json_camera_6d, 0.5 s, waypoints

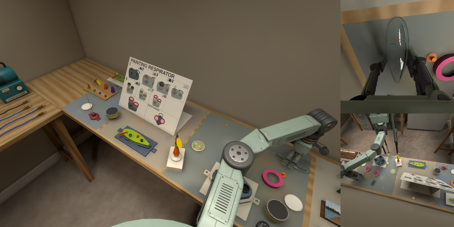R 547 207 823, 0 74 68, -65 51 -56, 50. Base. Camera 1568, 1 -74 -68
{"arm": {"position": [0.547, 0.207, 0.823], "rotation": [0.759, 0.442, -0.479, -0.652, 0.513, -0.559], "gripper": 0.050}, "base": [0.000, 0.000, 0.000]}

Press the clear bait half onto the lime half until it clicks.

{"arm": {"position": [0.548, 0.203, 0.818], "rotation": [0.759, 0.442, -0.479, -0.652, 0.513, -0.559], "gripper": 0.041}, "base": [0.000, 0.000, 0.000]}
